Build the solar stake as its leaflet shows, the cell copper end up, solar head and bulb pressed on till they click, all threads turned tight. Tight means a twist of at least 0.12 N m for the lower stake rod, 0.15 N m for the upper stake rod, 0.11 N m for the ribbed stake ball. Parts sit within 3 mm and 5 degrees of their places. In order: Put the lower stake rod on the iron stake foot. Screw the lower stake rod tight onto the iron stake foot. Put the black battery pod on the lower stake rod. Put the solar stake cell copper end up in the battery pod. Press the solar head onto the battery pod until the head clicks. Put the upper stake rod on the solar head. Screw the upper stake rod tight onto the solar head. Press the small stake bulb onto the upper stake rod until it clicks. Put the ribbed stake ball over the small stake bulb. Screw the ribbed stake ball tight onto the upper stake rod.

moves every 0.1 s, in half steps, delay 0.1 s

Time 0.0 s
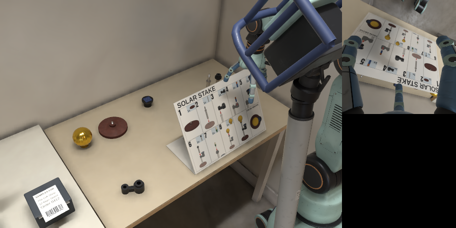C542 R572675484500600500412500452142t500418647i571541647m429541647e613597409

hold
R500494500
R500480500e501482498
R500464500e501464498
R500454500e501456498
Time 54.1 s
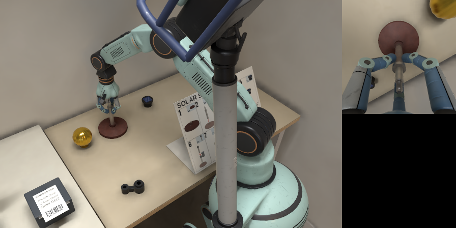C542 R438726507500600500432500573013t500485646i513507646m488507646e501619467

R500498500500592500500
R500498500500570500500
R500498500500552500500
R500498500498544501500t500508496i490496495m509492494
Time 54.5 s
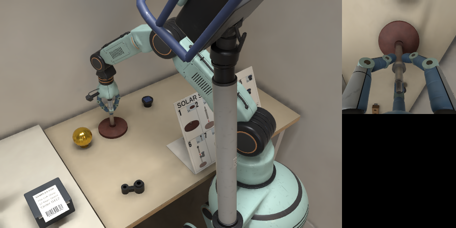C542 R438726507500600500477500597013t500485646i513507646m488507646e501619467

R500498500498542501500t500506497i492497496m507493496
R500498500500542500500
R500498500500544500500
R500498500500544500500t500507497
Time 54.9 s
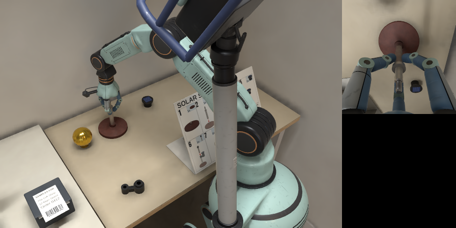C542 R438726507499600500514500599013t500485646i512507646m487507647e501619467

R502498499500542500500
R500498500500542500500
R500498500500544500500
R500498500500544500500
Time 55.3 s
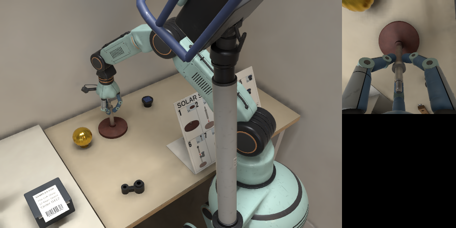C542 R438726507500600500541500591013t500485646i513508646m487507647e501619467

R500498500500544500500
R500498500500544500500
R500498500500542500500
R500498500500544500500
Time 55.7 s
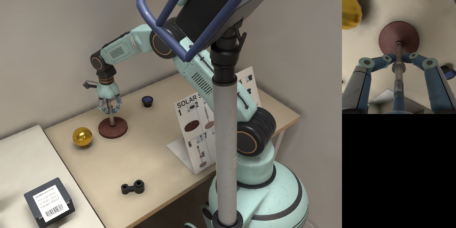C542 R438726507500600500568500573013t500485646i513507646m487507647e501619467

R500498500500544500500
R500498500500542500500m507491495
R500498500500544500500
R500498500500544500500t500508497i489499496m507489495
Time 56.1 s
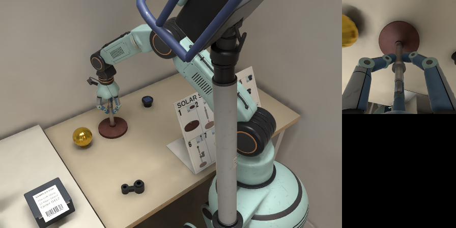C542 R438726507500600500588500547013t500485646i514506646m488508647e501619467

R500498500500538500500t500508496i488499495m509489494
R500498500500526500500t500509496i486499494m510488493
R500500500500494500500
hold
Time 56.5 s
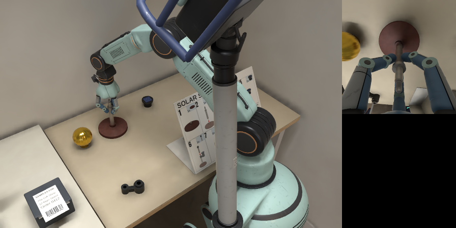C542 R438726507500600500596500527013t500486646i514506646m488508647e501619467

hold
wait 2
R502500499500502500500t500507497i490498496m508492495
R502500499500496500500t500502499i496500499m503497499
R502500499500458500500t500499500i501501500m499500500
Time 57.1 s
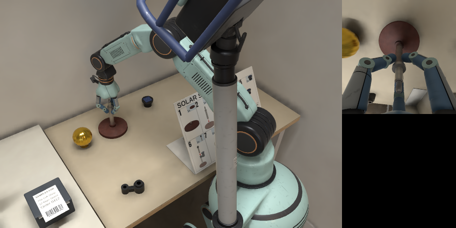C542 R438726507499600500595500532013t500485646i513506646m488508647e501619467

R502500499500420500500t500497500i503502500m497502500
R502500499502404499500t500495500i504502500m496503500
R500500500502398499500t500493500i506504500m494504500
R500500500500398500500t500495500i504503500
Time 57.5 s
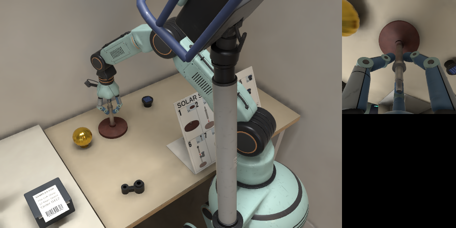C542 R439726507500600500568500573019t500482647i516508646m485509647e501619466

R500500500500400500500i502502500
R500500500500398500500
R500500500500396500500
R500500500500398500500
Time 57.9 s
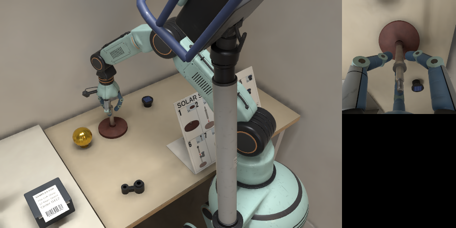C542 R439726507500600500498500600029t500477647i520511646m481511647e501618466

R500500500500406500500t500506500i495498500m506496500
R500500500500442500500t500503500i498500500m502498499
R500500500500480500500t500505498i494497497m507496497
R500500500500496500500t500505500i496498500m505497500
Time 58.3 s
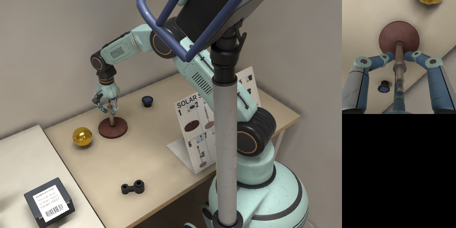C542 R439726507500600500438500579022t500481646i517510646m484509646e501618466

Rt500504501m503498501
Rm498502501
Ri500499500m502499499
Rt500504498i495497498m507496497
